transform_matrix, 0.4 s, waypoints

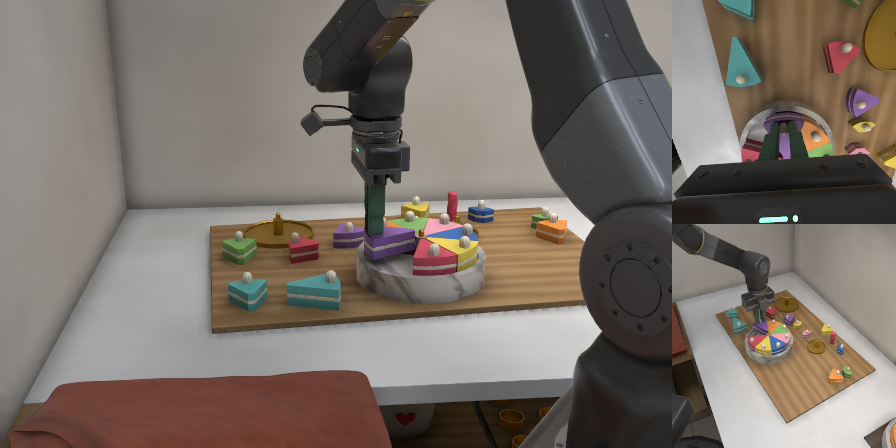R 513 -247 96, 0 1 -100, 71 -70 0, 13. Base. Camera -46 599 462, 56 -76 -34, -80 -59 0
matrix: 0.700 0.715 0.000 0.513 0.715 -0.700 0.006 -0.247 0.004 -0.005 -1.000 0.096; gripper: 0.013
base: 0.000 0.000 0.000

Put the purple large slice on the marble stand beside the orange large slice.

matrix: 0.700 0.714 0.001 0.511 0.714 -0.700 0.005 -0.248 0.004 -0.003 -1.000 0.085; gripper: 0.000
